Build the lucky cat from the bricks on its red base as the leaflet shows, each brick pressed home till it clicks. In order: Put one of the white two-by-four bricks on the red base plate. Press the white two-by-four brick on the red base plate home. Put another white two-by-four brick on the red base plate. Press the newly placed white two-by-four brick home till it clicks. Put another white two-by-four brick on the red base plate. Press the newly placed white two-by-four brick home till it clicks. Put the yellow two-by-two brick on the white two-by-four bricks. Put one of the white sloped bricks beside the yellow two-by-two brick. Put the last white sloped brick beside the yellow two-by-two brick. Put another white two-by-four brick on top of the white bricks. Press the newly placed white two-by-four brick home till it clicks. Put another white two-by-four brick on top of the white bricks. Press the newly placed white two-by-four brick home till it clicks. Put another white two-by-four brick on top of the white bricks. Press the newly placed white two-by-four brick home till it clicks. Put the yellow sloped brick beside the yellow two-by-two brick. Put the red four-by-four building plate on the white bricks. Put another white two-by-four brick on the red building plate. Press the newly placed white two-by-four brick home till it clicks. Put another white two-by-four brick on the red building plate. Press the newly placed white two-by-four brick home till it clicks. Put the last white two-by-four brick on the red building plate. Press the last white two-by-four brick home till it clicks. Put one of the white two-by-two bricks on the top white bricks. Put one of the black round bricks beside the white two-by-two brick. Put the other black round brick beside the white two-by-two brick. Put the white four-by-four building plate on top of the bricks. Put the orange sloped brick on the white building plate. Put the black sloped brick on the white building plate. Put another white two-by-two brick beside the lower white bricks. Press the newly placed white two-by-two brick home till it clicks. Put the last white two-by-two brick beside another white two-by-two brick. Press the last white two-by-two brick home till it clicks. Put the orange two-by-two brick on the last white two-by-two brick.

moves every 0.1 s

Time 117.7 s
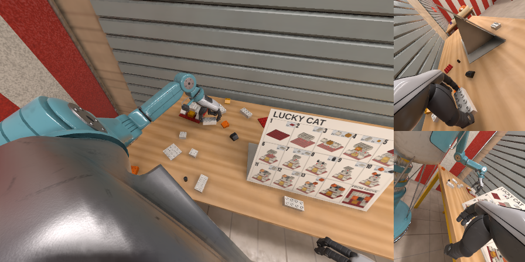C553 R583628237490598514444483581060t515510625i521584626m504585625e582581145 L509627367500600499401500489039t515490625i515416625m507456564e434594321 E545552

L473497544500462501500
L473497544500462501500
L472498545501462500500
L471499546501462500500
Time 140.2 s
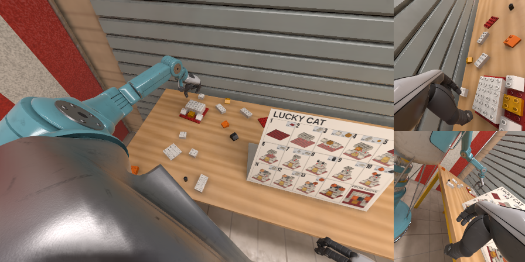C553 R583627237490598514444483581060t515510625i521584626m504585625e582581145 L487623410489597520412500452029t515484624i515424625m507457574e428576334 E545552

L468504505511531504500t500498500i501500500m499500500
L471506505510527503500t500496500i500503500
L478509504507518502500t501500500i500497500m500500501
L486511503503509501500t500501500
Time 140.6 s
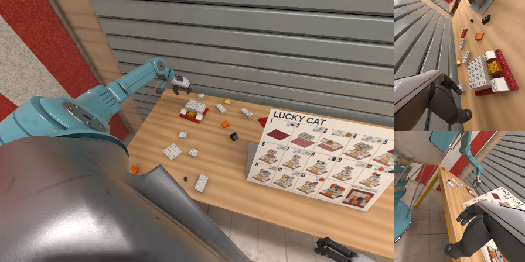C553 R583627237490598514444483581060t515510625i521584626m504585625e582581145 L476625413496593536401501488025t515482624i515426625m506457574e421574332 E545552

L493508501501504501500t500501500i500498500
hold
hold
hold
B500500499
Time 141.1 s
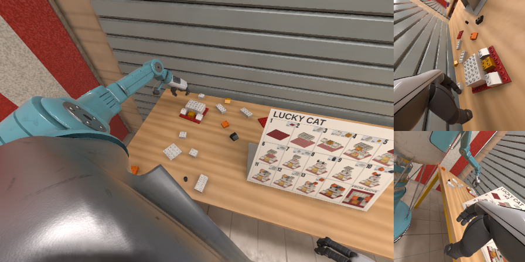C553 R583627237490598514444483581060t515510625i521584626m504585625e582581145 L474627413497593537400500491027t515483624i515424625m506457575e421574332 E545552

B505499490
B513498473
B520496456
B525494445
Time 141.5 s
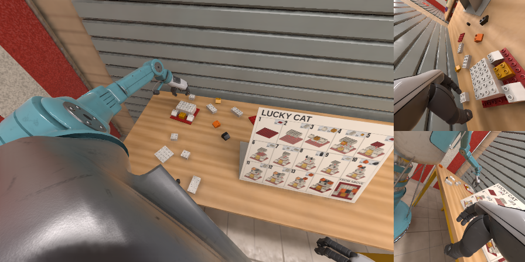C553 R583627237490598514444483581060t515510625i521584626m504585625e582581145 L474627413497593537400500491027t515483624i515424625m506457575e422574332 E545552

B527494441
B526495444
B521496454
B514497470
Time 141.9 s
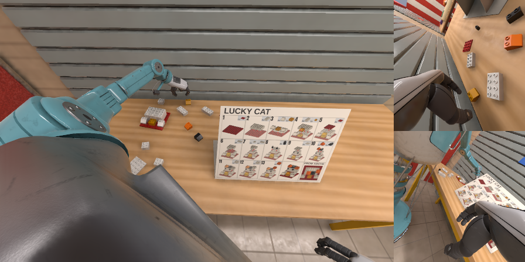C553 R583627237490598514444483581060t515510625i521584626m504585625e582581145 L474627413496593537400500491027t515483624i515424625m506457575e421574332 E545552

B506498488
hold
hold
hold
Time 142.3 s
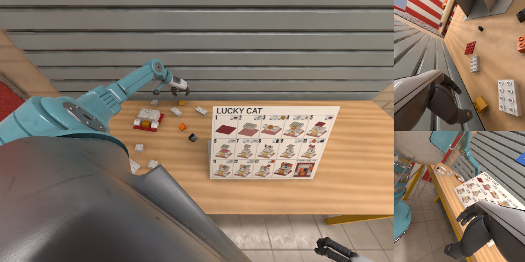C553 R583627237490598514444483581060t515510625i521584626m504585625e582581145 L474627413496593537400500491027t515483624i515424625m506457575e422574332 E545552

hold
hold
hold
L500505501
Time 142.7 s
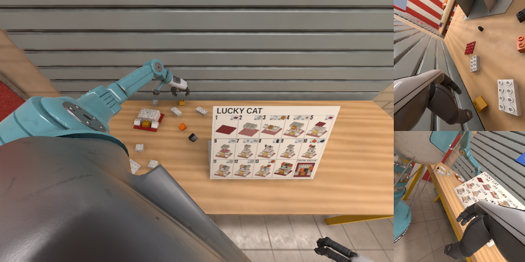C553 R583627237490598514444483581060t515510625i521584626m504585625e582581145 L474627413497593537400500491027t515483624i515424625m506457575e421574332 E545552

L501510501
L501512501
L500511501
hold
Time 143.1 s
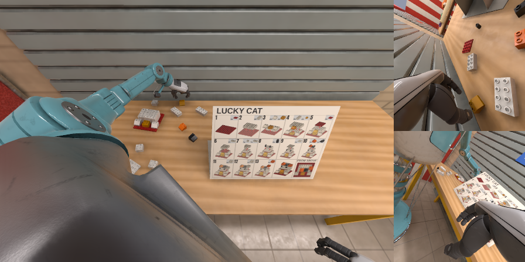C553 R583627237490598514444483581060t515510625i521584626m504585625e582581145 L474632413497593537400500491027t515483624i515424625m506457575e424576332 E545552

L500502500
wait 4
L499500500
hold
hold
hold
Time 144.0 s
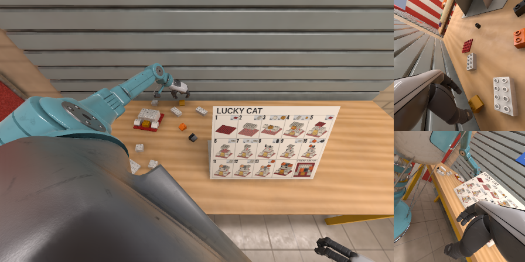C553 R583627237490598514444483581060t515510625i521584626m504585625e582581145 L474632414497593537400500491027t515483624i515424625m506457575e424576332 E545552

L499507501500499500500
L499513503
L500518504499499500500
L500519504
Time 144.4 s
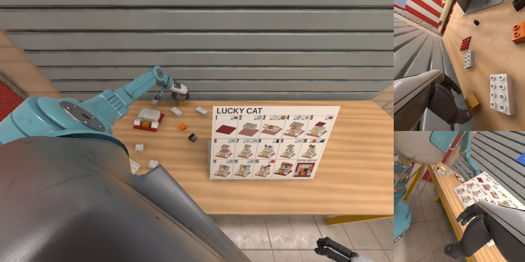C553 R583627237490598514444483581060t515510625i521584626m504585625e582581145 L473636415496593537401500490027t515483624i515424625m506457575e427578332 E545552

L500517503
L500513502
hold
L500502500
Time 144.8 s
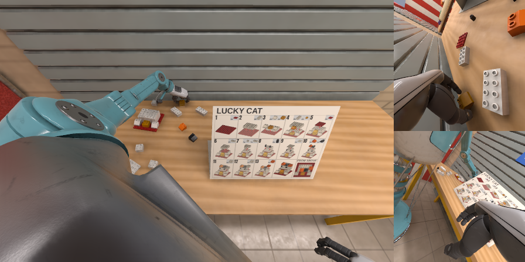C553 R583627237490598514444483581060t515510625i521584626m504585625e582581145 L473642415496593536401500490027t515483624i515424625m506457575e431580333 E545552

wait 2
Lt500497500i500502500
Lt500491500i500508500
Lt500488500i500512500
Lt500488500i500512500
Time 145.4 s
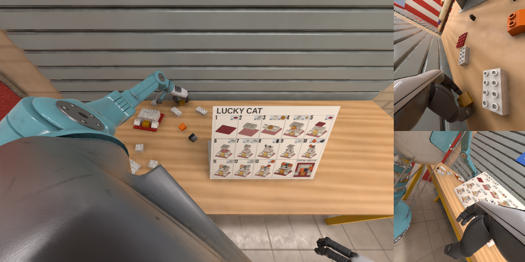C553 R583627237490598514444483581060t515510625i521584626m504585625e582581145 L473642415496593537401500490017t515476624i515430625m506457575e431580333 E545552

Lt500490500i501511500
Lt500498499i500503499m500500499
Lt500494497i501507497m500500497
Lt501492497i501508497
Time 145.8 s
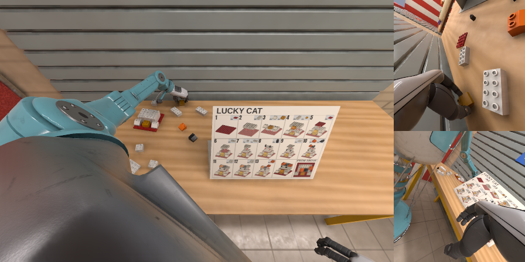C553 R583627237490598514444483581060t515510625i521584626m504585625e582581145 L473642415496593537401500490016t515475625i515432626m506457574e431580333 E545552

Lt501488497i501510497m500500497
L500494500i501510498m500500497
L500488500t501489498m500500497
L500481498m500500497
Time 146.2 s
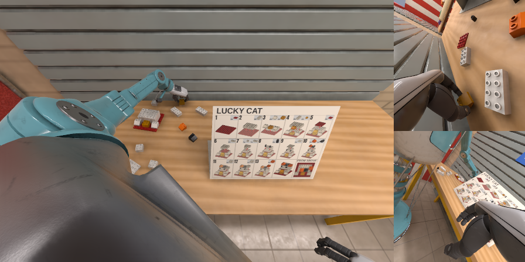C553 R583627237490598514444483581060t515510625i521584626m504585625e582581145 L473640415496593537401500490014t515474624i515432625m507457570e429579333 E545552

L501479496
L501482495i502511498m500500497
L501487495
L504487493500501500500
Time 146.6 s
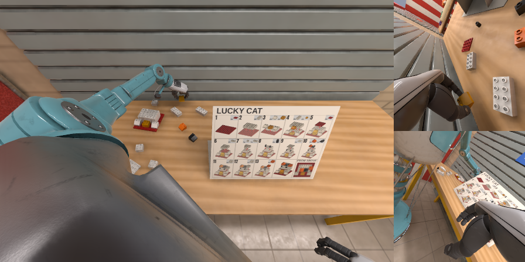C553 R583627237490598514444483581060t515510625i521584626m504585625e582581145 L474632413496593537401500489014t515474624i515432626m507457567e424577332 E545552

L508484490500504500500i501511497m500500497
L517483480500511500500
L526482470500518499500
L533484462500524499500m500499499
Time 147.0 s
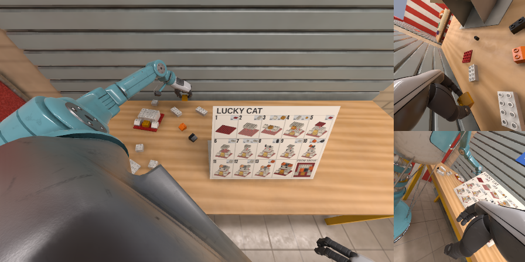C553 R583627237490598514444483581060t515510625i521584626m504585625e582581145 L481625405501593537400500504015t515474624i515433626m507456564e420575331 E545552

L536487458500527500500
L534492460500525500500
L530497465499521500500
L521503475499514500500
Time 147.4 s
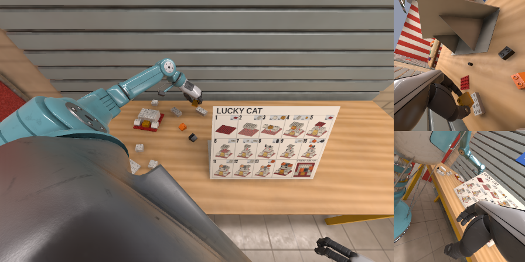C553 R583627237490598514444483581060t515510625i521584626m504585625e582581145 L495621389514593535408499538015t515474624i515433625m507456563e421576331 E545552

L513507486500507499500
L506506494
L502502498499501500500
L500500500
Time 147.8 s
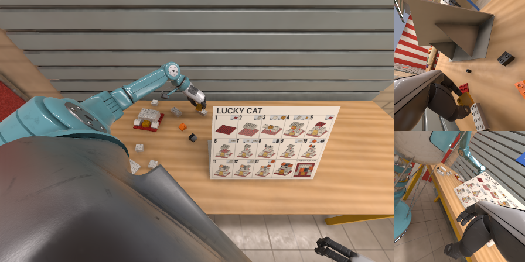C553 R583627237490598514444483581060t515510625i521584626m504585625e582581145 L499623385517593533410500544015t515474624i515433625m507456563e423578331 E545552

hold
B499500501
B492504511
B481510527
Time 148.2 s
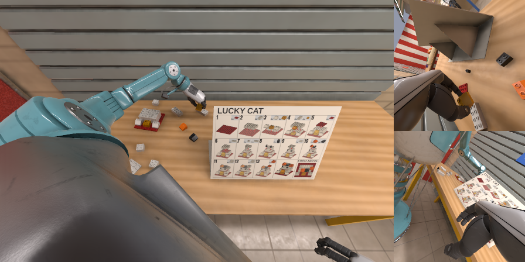C553 R583628237490598514444482581060t515510625i521584626m504585625e581581145 L498623385516593533410500545015t515474624i515433625m507456563e422577331 E545552

B469515544
B461518555
B458519559
B461518555
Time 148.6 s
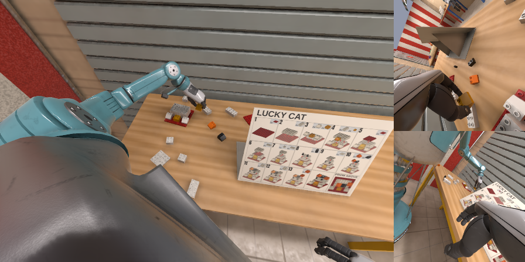C553 R583627237490598514444483581060t515510625i521584626m504585625e582581145 L499623385517593533410500545015t515474624i515433625m507456563e423578331 E545552

B469515544
B481509527
hold
hold
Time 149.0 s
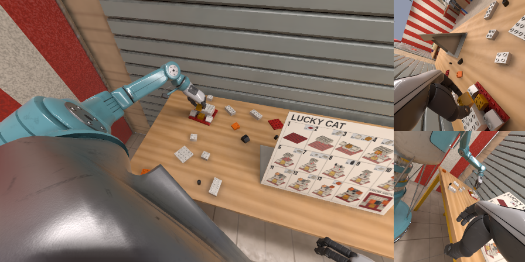C553 R583627237491599514444483581060t515510625i521584626m504585625e583581146 L499623385517593533410500545015t515474624i515433625m507456563e423578331 E545552

hold
hold
hold
hold
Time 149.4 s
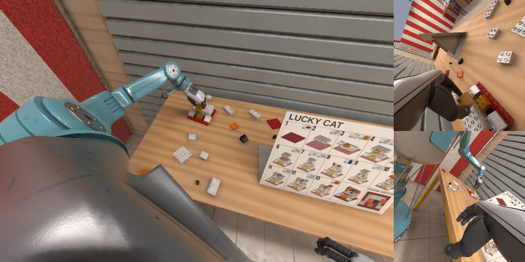C553 R583627237490598514444483581060t515510625i521584626m504585625e582581145 L499623385517593533410500545015t515474624i515433625m507456563e423578331 E545552

hold
hold
L500505501
L501510501
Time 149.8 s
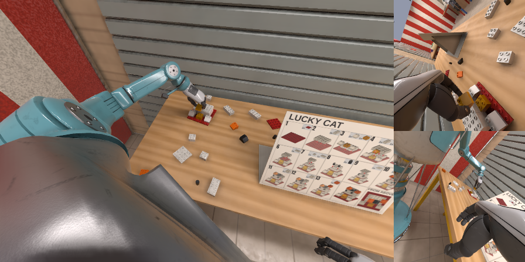C553 R583627237490598514444483581060t515510625i521584626m504585625e582581145 L499624385516593533410500545015t515474624i515433625m507456563e423578331 E545552

L501512501
L501511501501500500500
L500507500
hold
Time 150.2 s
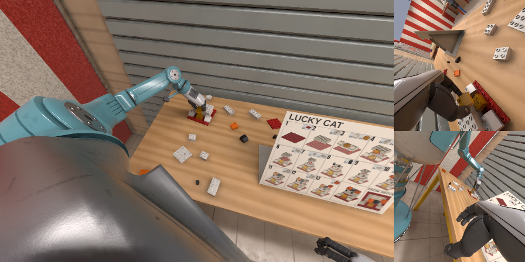C553 R583627237490598514444483581060t515510625i521584626m504585625e582581145 L499628385516593534410500545015t515474624i515433625m507456563e424580330 E545552

hold
hold
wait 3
L502500501
hold
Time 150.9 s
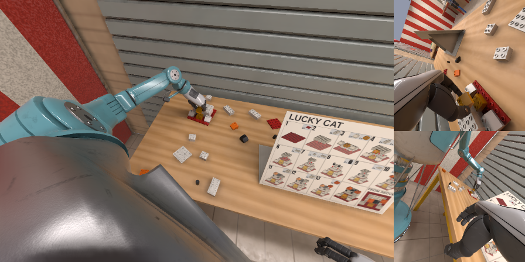C553 R583627237490598514444483581060t515510625i521584626m504585625e582581145 L499628385517593534410500544015t515474624i515433625m507456563e424580330 E545552

hold
hold
L499504499
L499508498
L499509499
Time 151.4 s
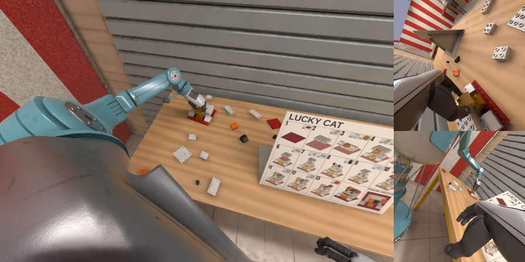C553 R583627237490598514444483581060t515510625i521584626m504585625e582581145 L499630385516593534410500545015t515474624i515433625m507456563e425580330 E545552

L500508500
L501509501
L501509501t500490498m500499499
L501507501
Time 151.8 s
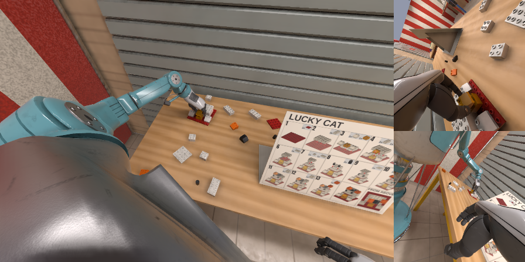C553 R583627237490598514444483581060t515510625i521584626m504585625e582581145 L499633385517593534410500545015t515474624i515433625m507455563e426582329 E545552

L500505501
L501503501
hold
L500501501
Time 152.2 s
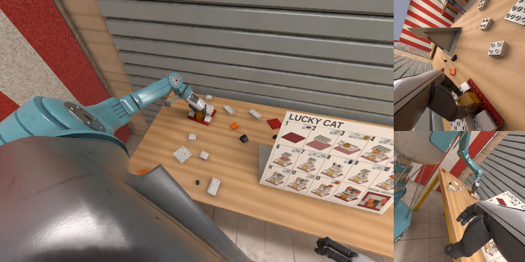C553 R583627237490598514444483581060t515510625i521584626m504585625e582581145 L500635386517593534410500545016t515475624i515433625m507455562e427582329 E545552

L498501501
L499501500
L501501500
L501501499
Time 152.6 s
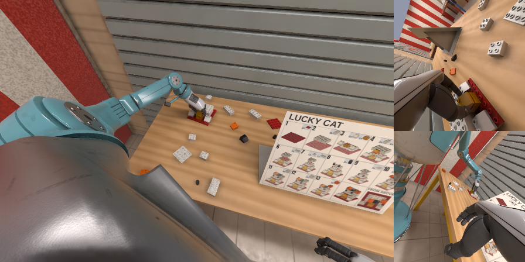C553 R583627237490598514444483581060t515510625i521584626m504585625e582581145 L499635386517593534410500544016t515475624i515433625m507455562e427582329 E545552

hold
hold
hold
L500501500t502482496i503516496m500501501
L500502500t502474492i504524492
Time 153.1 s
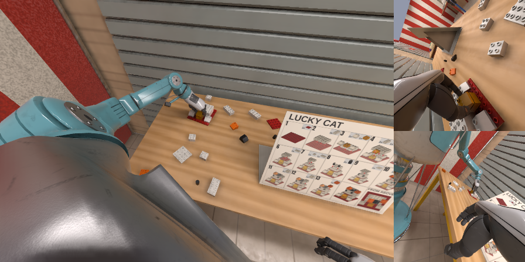C553 R583627237490598514444483581060t515510625i521584626m504585625e582581145 L499635386516593534410500544015t515474624i515433625m507455563e427582329 E545552

L500505500t502473491i504525491
L500508499
L499510498t503474492m500499500
L499512498
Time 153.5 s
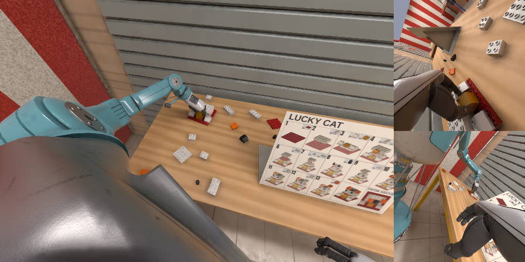C553 R583627237490598514444483581060t515510625i521584626m504585625e582581146 L499636386517592535410500544014t513473624i515433625m507455563e427583329 E545552

L499510498
hold
L500506499
L500503500
hold
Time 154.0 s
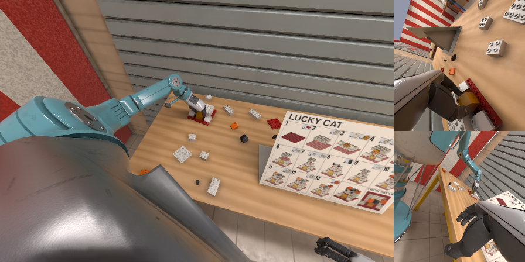C553 R583627237490598514444483581060t515510625i521584626m504585625e582581146 L499636386517592534410500544014t514474624i515433625m507455563e427583329 E545552

hold
L501503500t503480494i503519494
L501502500t501493499i501507499
L501501500t500501500i500499500
L500499500t500501500
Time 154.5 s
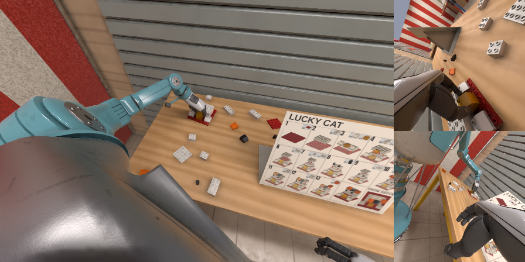C553 R583627237490598514444483581060t515510625i521584626m504585625e582581145 L499636386516593534410500544017t514476625i515432626m507455563e427583329 E545552

Lt500501500i500498500
L500497500t500501500i500498500
L500489499t500505500i500494500m500501502
L499481497t501507500i501493500m500501505
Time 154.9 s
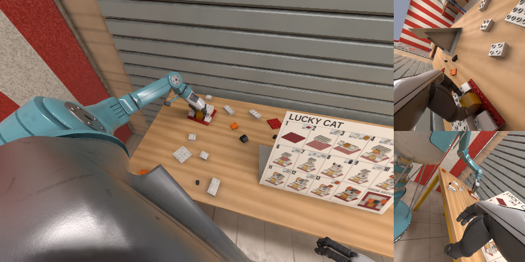C553 R583627237490598514444483581060t515510625i521584626m504585625e582581145 L499633385517593534410500544022t514478625i515428626m507455564e426582329 E545552

L498479496t501505500i500495500m500502507
L498482497m500501507
L499489499m500500506
L500496499
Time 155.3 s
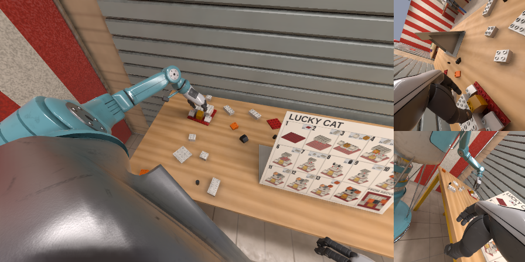C553 R583627237490598514444483581060t515510625i521584626m504585625e582581145 L499626384516593534410499545027t515482625i515425626m507456572e423579330 E545552

hold
L500500500m499500501
hold
Lt500503501i500496501
Lt500512501i500486501
Lt500522500i500476500
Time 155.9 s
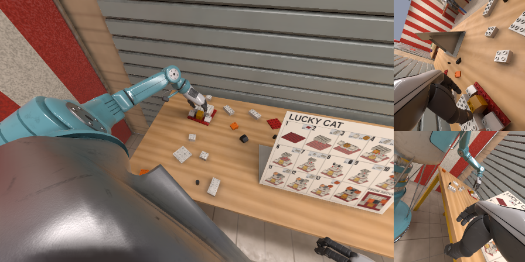C553 R583627237490598514444483581060t515510625i521584626m504585625e582581145 L499626384516593534410500545033t515486626i515420626m506456574e423579330 E545552

Lt501525498i501476498
Lt501520497i501483497
hold
hold
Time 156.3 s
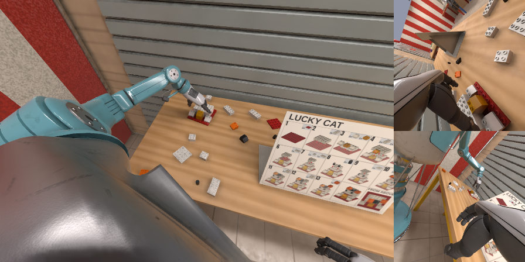C553 R583627237490598514444483581060t515510625i521584626m504585625e582581145 L499626384517593534410500545070t515511623i515396624m506456574e423579330 E545552

hold
L506495499499499500500t500493501i500503501
L514491498498497501500t500489501i500508501
L527491497495491502500t500486501i500512501
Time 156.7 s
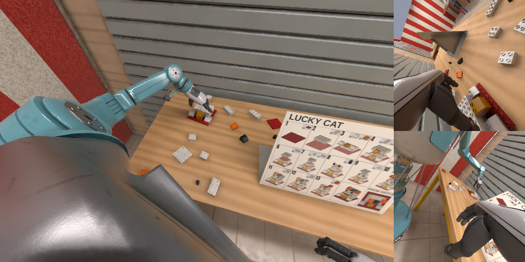C553 R583627237490598514444483581060t515510625i521584626m504585625e582581145 L501624384515593533410500543064t516506624i515398625m506456574e425579330 E545552

L539495496491484503500t500489498i500511500
L550498495488478503500t500489492
L556501494487474503500t500489487i500508491
L557503494486473502500t499497494i499509487
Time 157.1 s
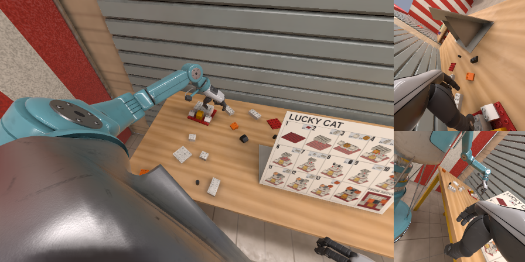C553 R583627237490599514444483581060t515510625i521584626m504585625e582581145 L521624381503598520401500514042t516491618i515412624m506456574e441582334 E545552

L555506494486473500500t499497493i499504492
L548509494488477499500t500498496i500503493
L539511495491483498500t500494495i500501502
L526512497495490498500t500499498i501502497
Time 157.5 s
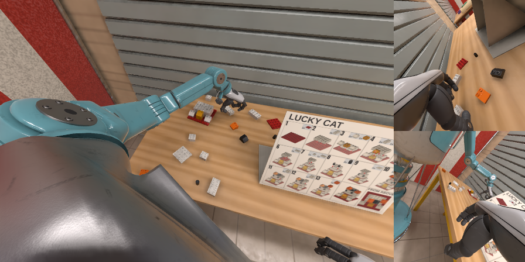C553 R583627237490599514444483581060t515510625i521584626m504585625e582581145 L541627378499600502402500481034t516487611i515419614m506456574e460584333 E545552

L515511498498495499500t500498499i501502500
L505507499t500496499i501506498m501500498
L501503500t501491499i501508499m501500497
Lt500501501i500499500m500500501
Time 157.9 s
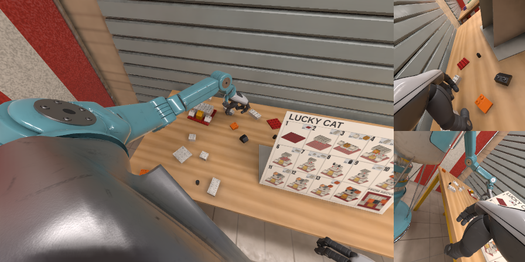C553 R583627237490598514444483581060t515510625i521584626m504585625e582581145 L545630377500600500403500477027t516482610i516424613m506456572e464584331 E545552

Lt500505501i499495498
B501499500
L500500500 B505494500
B513486500
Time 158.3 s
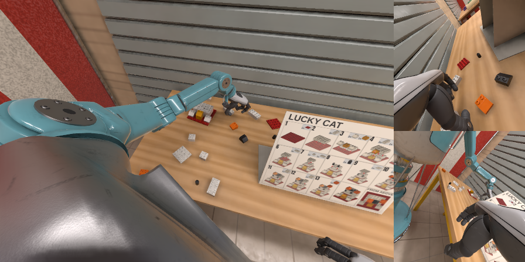C553 R583627237490599514444483581060t515510625i521584626m504585625e583581145 L545630377500600500403500477034t516487611i515419611m506456574e464584331 E545552

B523476499
B531468499
B536461499
B539458499
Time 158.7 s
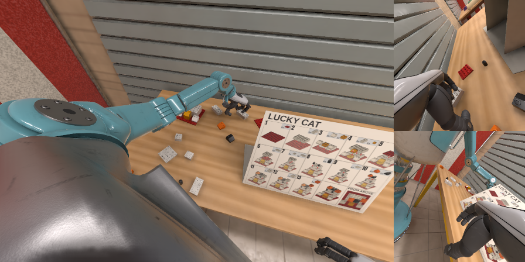C553 R583627237490599514444483581060t515510625i521584626m504585625e582581145 L545630377500600500403500477034t516487610i515419611m506456574e464584331 E545552

B540457499
B539458500
B536462500
B530468499
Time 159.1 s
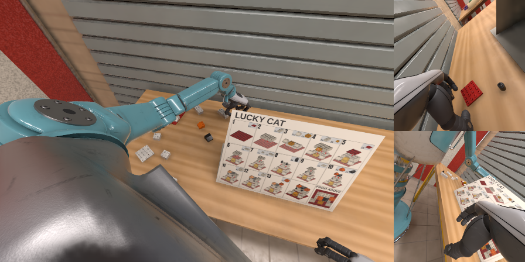C553 R583628237490598514444483581060t515510625i521584626m504585625e581581145 L545630377500600500403500477034t516487610i515419611m506456574e463584331 E545552

B522476499
B513486500
B505495500
hold
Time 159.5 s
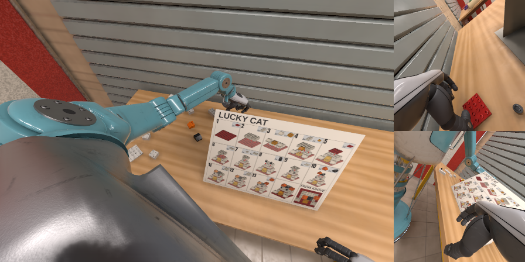C553 R583628237490598514444483581060t515510625i521584626m504585625e582581146 L545630377500600500403500477034t516487610i515419611m506456574e463584331 E545552

hold
hold
hold
hold
